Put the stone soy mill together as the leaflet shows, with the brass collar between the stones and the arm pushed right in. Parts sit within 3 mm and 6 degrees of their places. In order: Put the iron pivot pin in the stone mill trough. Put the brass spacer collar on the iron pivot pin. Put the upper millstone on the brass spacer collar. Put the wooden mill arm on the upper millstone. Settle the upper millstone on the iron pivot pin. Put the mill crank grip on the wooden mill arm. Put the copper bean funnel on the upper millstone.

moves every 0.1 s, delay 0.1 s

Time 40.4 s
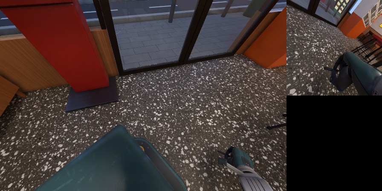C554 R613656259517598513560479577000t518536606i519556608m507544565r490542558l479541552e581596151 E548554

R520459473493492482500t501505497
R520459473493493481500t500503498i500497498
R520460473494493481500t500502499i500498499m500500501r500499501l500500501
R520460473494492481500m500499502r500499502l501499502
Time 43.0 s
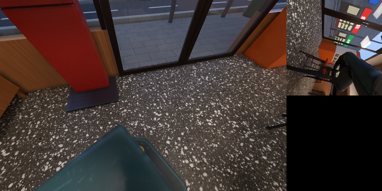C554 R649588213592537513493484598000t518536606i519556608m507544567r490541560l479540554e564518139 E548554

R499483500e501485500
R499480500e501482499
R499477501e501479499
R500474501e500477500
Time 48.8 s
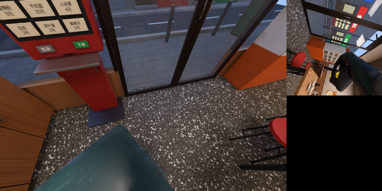C554 R649587214592537513493484598000t518536606i519556608m507544567r490541560l479540554e563518139 E548554

R499477501e501479500
R499478500e501480500
R499478501e500480499
R499478501e500481499
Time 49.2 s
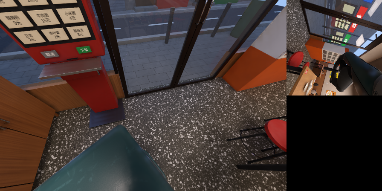C554 R649587214592537513493484598000t517536606i519556607m507544567r490541560l479540554e563518139 E548554

R499478501e501481499
R498478500e501479500
R498478500e501479500
R499477501e501479500
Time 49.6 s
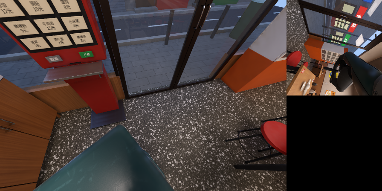C554 R649587214592537513493484598000t517536606i519556607m507544567r490541560l479540554e563518139 E548554

R499478501e502481499
R499483501e504482500
R499489501e504489500
hold
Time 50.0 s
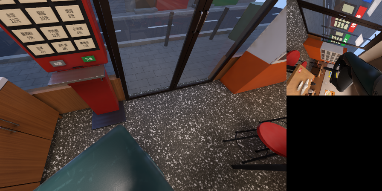C554 R649588214592537513493484598000t517536606i519556607m507544567r490541560l479540554e564518139 E548554

hold
hold
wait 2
B500499500
B499497500
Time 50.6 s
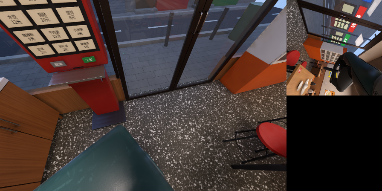C554 R649588214592537513493484598000t517536606i519556607m507544567r490541560l479540554e564519139 E548554

Rt501502500i501497498 B497493499
B495488499
B494483499
B492479499
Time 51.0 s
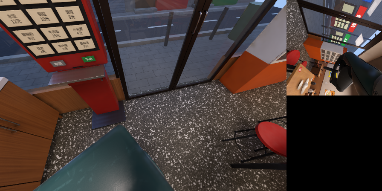C554 R649588214592537513493484598000t518536606i519556607m507544567r490541560l479540554e564519137 E548554

B491475498
B489471498
B487467498
R498499500 B486464497
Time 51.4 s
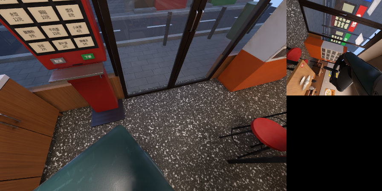C554 R649588214592537513493484598000t518536606i519556607m507544567r490541560l479540554e564519137 E548554

B485461497
B484458497
B483455497
B482452496
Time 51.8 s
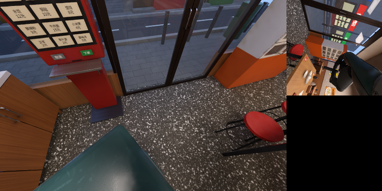C554 R649588214592537513493484598000t518536606i519556607m507544567r490541560l479540554e565519136 E548554

B481450496
B480449497
B480448497
B480447496
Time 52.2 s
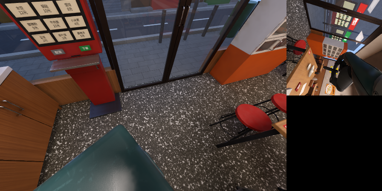C554 R649589214592537513493484598000t518536606i519556607m507544567r490541560l479540554e565519136 E548554

B480447496
B480447496
B480447497
B480447496
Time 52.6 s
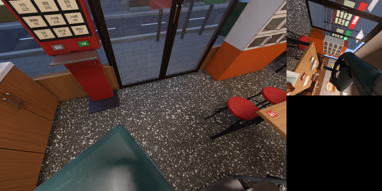C554 R649588214592537513493484598000t518536606i519556607m507544567r490541560l479540554e565518136 E548554

B480449496
B481451496
B482453497
Ri500498499m500500501 B483454497
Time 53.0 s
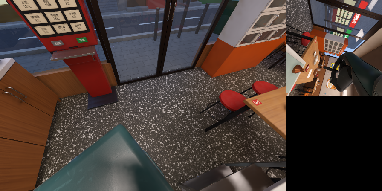C554 R649588214592537513493484598000t518536606i519556607m507544567r490541560l479540554e564518137 E548554

B484457497
B485460497
B486464498
B487467498
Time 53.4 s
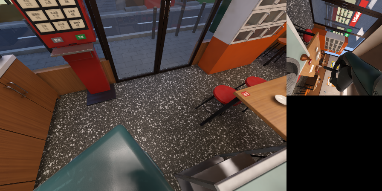C554 R649588214592537513493484598000t518536606i519556607m507544568r490541560l479540554e564518138 E548554

B489471498
B491475498
B492479498
B493483499
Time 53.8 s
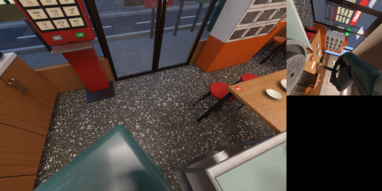C554 R649588214592537513493484598000t518536606i519556607m507544568r490541560l479540554e564518138 E548554

B495488499
B497493500
hold
hold
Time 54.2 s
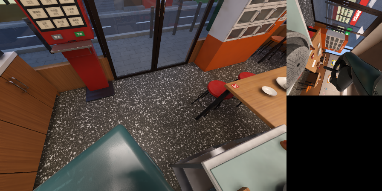C554 R649588214592537513493484598000t518536607i519556607m507544568r490541560l479540554e563518140 E548554

hold
hold
hold
R499500500
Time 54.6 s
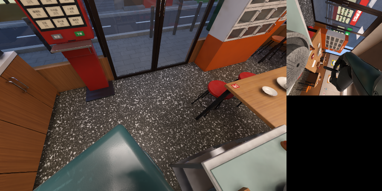C554 R649588214592537513493484598000t518536607i519556607m507544568r490541560l479540554e564518139 E548554

hold
hold
E499500
E487499
E463496
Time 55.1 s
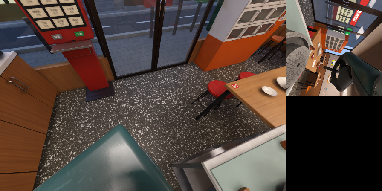C554 R649589215592537514492484598000t518536607i519556607m507544568r490541560l479540554e565519140 E547554

Rt500503498 E432493
E401489
E374486
E353483
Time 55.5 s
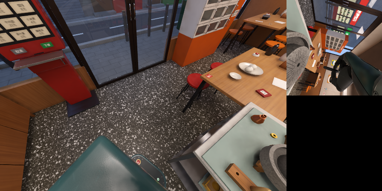C552 R646589268582537544459484590000t518536606i519556607m507544568r490541560l479540554e592519168 E527552

E339482
E334482
E339482
E352484
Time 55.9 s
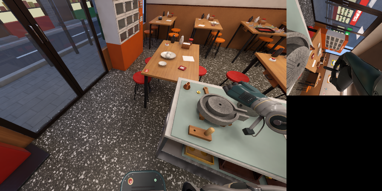C548 R590591353536537586412484544000t518536606i519556607m507544568r490541560l479540554e611521242 E488547

E373486
E400489
E433492
hold
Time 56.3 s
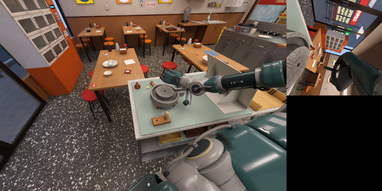C545 R523592382492537593401484498000t518536606i519556607m507544568r490541560l479540554e593522292 E461544

hold
hold
hold
hold
hold
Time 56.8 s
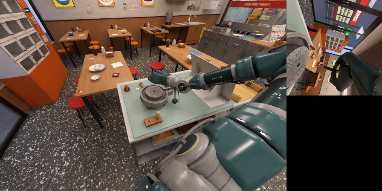C544 R515592383487537592402484493000t518536606i519556607m507544568r490541560l479540554e590522297 E458544

hold
R501510500501500499500
R502521501502500498500
R503531502503500497500
R503534502504500497500
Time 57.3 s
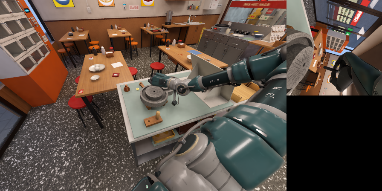C544 R516599384488535593401486493000t518536606i519556607m507544568r490541560l479540554e590526301 E458544

R502530501503500497500
R501521499
R500511499
R499506498
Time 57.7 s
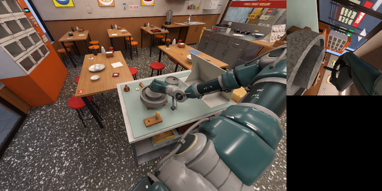C544 R517609384489533594401489492000t518536606i519556607m507544568r490541560l479540554e590533306 E458544

hold
hold
R500499499
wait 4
R499499498
R498499497
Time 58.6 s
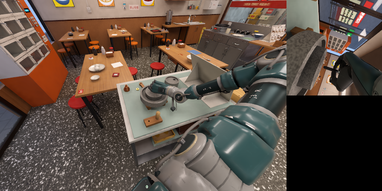C544 R517610384489533594401489492000t518536606i519556607m507544568r490541560l479540554e590534306 E458544

hold
hold
R500499499
R500500499
R500503499501500500500
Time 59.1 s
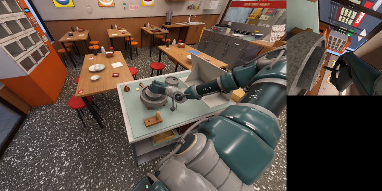C544 R517610384489533594401489492000t518536606i519556607m507544568r490541560l479540554e590534306 E458544

R500507498
R500508499501500500500
R500508499
R500508499
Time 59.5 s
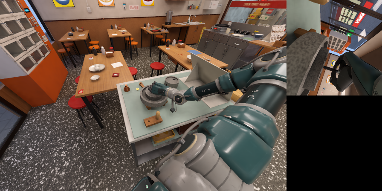C544 R517613384489532594401489492000t518536606i519556607m507544568r490541560l479540554e590536308 E458544

R500509498
R499510498
R499510499
R499507499
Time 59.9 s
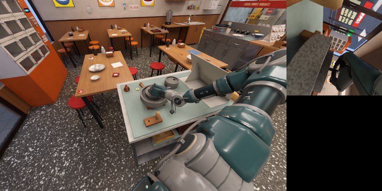C544 R517617384489532594401489492000t518536606i519556607m507544568r490541560l479540554e590539310 E458544

R499504499
hold
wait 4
R500499498t500501500i500499500
Rt500501500i500499500
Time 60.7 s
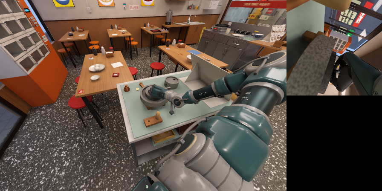C544 R517618384489532594401489492000t518536606i519556608m507544568r490541560l479540554e590540310 E458544

Rt500499500i500501500
Rt500498500i500502500
Rt500497500i500503500
R500498498t500493502i499507500m500500502r500500502l500500502
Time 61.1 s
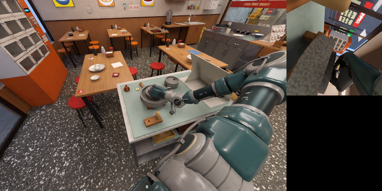C544 R517618384489532594401489492001t518535606i519558608m507544568r490541560l479540554e590540310 E458544

R500495494t500492500i499510500m500500504r500498503l500499503
R500492488t500493500m500500505r500498503l500499504
R501486481r500499503
R502482477m499500502
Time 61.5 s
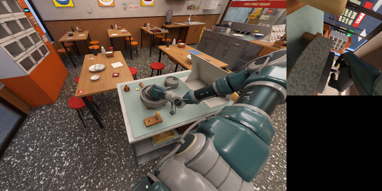C544 R517616381489532594401489492014t518526606i518568608m507544573r490539563l479539558e590536308 E458544

R502484479r500500502l500500501
R502489484t499500500r500501502
R501494492
hold
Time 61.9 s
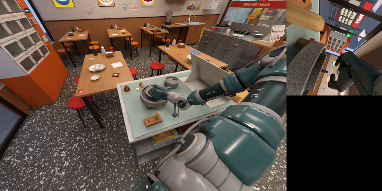C544 R518610374489532594401489492015t517526607i518568608m506544574r490540566l478539559e590530304 E458544

hold
R499500499
hold
Re503504498
Re509509493
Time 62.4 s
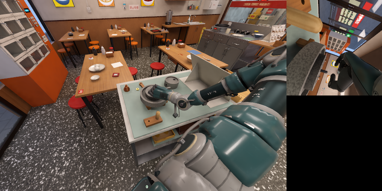C544 R518610373489532594401489492015t517526607i518568608m506544574r490540566l478539559e590530304 E458544

Re513513490
R500499498e512514490
Re511514490
Re511514490
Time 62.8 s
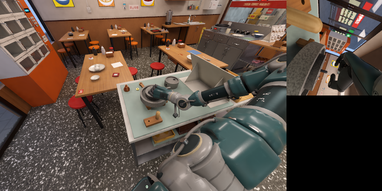C544 R518610373489532594401489492015t517526607i518568608m506544574r490540566l478539559e595535300 E458544

Re510514491
Re509514491
Re509514491
Re508516491
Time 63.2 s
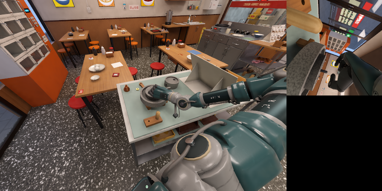C544 R518610373489532594401489492015t517526607i518568608m506544574r490540566l478539559e599541296 E458544

Re508515491
R495499503497502500500t500494500i499506500
R487498508493503501500t498491500i498509499
R478499513489505502500
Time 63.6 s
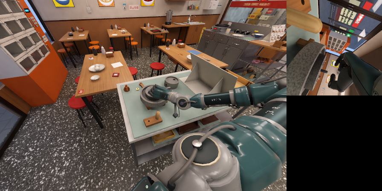C544 R517610375490535593401488494020t517522607i517572608m506544574r490540566l478539559e600545295 E458544

R473499518486507503500t500496500e486500527
R470499520483507503500i500501500e480498532
R470501520483507503500
R472501519484507503500
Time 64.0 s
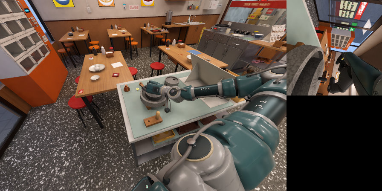C544 R507611382496553585401485506029t516517607i516577607m506544574r490540566l478539559e593545307 E458544

R474501519484508504500
R475502520484508504500
R477504521484507504500
R480505522484507504500
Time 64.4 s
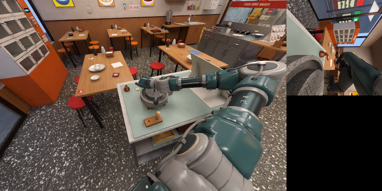C544 R497613390502571570404483520029t516517607i516577607m506544574r490540566l478539559e587555317 E458544

R481507524482508504500e481568516
R479514529478510505500e465574520
R478521534475510505500
R484530536475510505500
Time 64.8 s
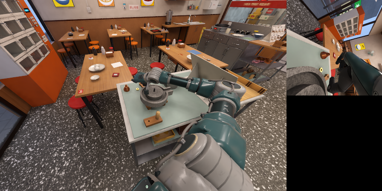C544 R488619401504589546409485538029t516517607i516577607m506544574r490540566l478539559e573583326 E458544

R490534536476510505500
R496535534478510504500
R498531529481509504500
R500522521487507503500
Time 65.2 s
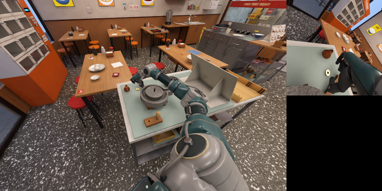C544 R485634415502599512415495553029t516517607i516577607m506544574r490540566l478539559e552593333 E458544

R501513513492505501500
R502506506497503500500
R501503502499501500500
hold
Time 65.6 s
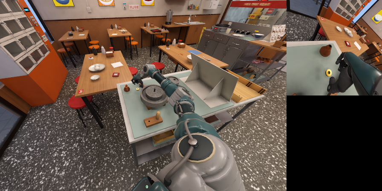C544 R484639420500600501419499558029t516517607i516577607m506544574r490540566l478539559e544594335 E458544

hold
hold
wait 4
R501499498
hold
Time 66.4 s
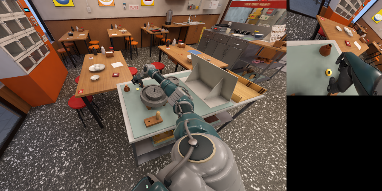C544 R485640420500600501418500558029t516517607i516577607m506544574r490540566l478539559e544594335 E458544

hold
hold
R500505499t500504500i500496500
R501512499500501500500t500502500i500498500
R501518499
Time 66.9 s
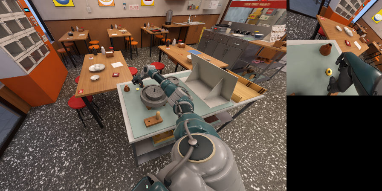C544 R485642420500600500419500558025t516519607i516575607m506544574r490540566l478539559e544594335 E458544

R501519499t500501500i500499500
R500517498500500499500t500504499i501495499m500500499r500500498l501500499
R500513498i501495500m500500501r499500500l501500500
R500508498500500500500t501503500i501496501r500500501
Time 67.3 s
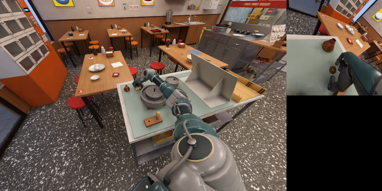C544 R485649420501600500419500559020t516522606i517571607m506544574r490540565l479539559e542597334 E458544

Ri500496501r500500501l500500501
R500501498i500496501
Rt500503500i500495500
Rt500504500i500495501
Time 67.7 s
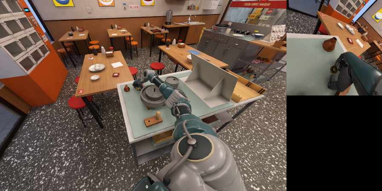C544 R485650421500600500419500559016t517524606i517566607m506544575r490540566l479539560e541597334 E458544

Rt500504500i500496501
Rt500504500i500496501
Rt500501499i500498499m500500499
Rt501503498i501495498m500500497r500500497l500500498
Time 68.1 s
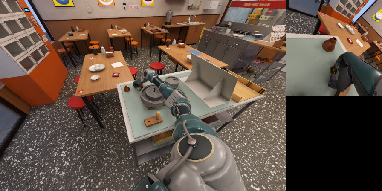C544 R485650421500600500419500559012t517527607i518564608m506544574r490540566l479539560e541597334 E458544

Rt501507497i502493496l501500497
Ri501493497m500500497r500500497
Rt500508497i501491497m500500497r500500497l501501497
R500499497m500500497r500500497
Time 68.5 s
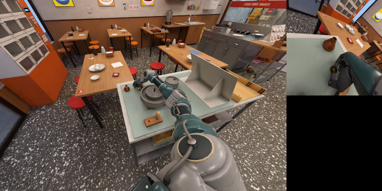C544 R485650421500600500419500559010t518528606i518564607m506544570r490540562l479540556e541597334 E458544

R500492498m500500497r500500497l500500498
R501482497m500500497r500500497l500500498
R505470492500499500500t500504498i501493497m500500497l500500498
R511463486t500502499i501495498m500500497r500501497l500501498
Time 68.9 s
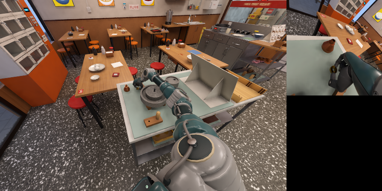C544 R486644419500600500419500558010t517529607i518564608m506544566r490540559l479540553e545595334 E458544

R517458480500498500500t500502498r500501498
R520455477500497500500t500503498i501494497m500501498l500501499
R521453475500497500500t500504498i501493497r499501499l500501499
R522454473499497500500t500505497i502492496e535477492
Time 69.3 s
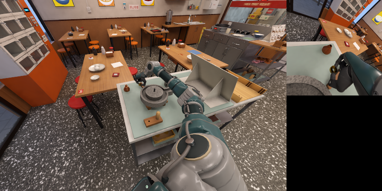C544 R493626411501600501417500555011t518528607i518564608m506545563r490541557l478541552e560589331 E458544

R524457471499497500500t500506497i502491496r500501499e537472490
R527461469499496500500t500507497i502490496r500502499
R531469465499496500500
R534478462499495500500i501490495
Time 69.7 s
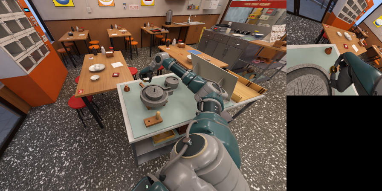C544 R504611398501600500414501551011t517528607i518564608m506545563r490543556l478542551e577575325 E458544

R531487462499495500500t500507496
R528494465500495500500e526420471
R522502474e514447477
R515507484499499501500e507476486
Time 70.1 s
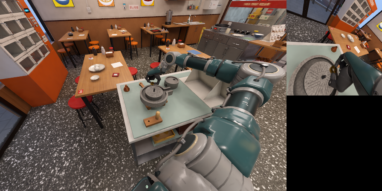C544 R516608385501600501411501546011t517528607i518563608m506545563r490543556l478542551e589546313 E458544

R508510493i502491496m500500499
R503507497t500504498i501494497
Rt500502498i501495497
Rm500500501r500500501
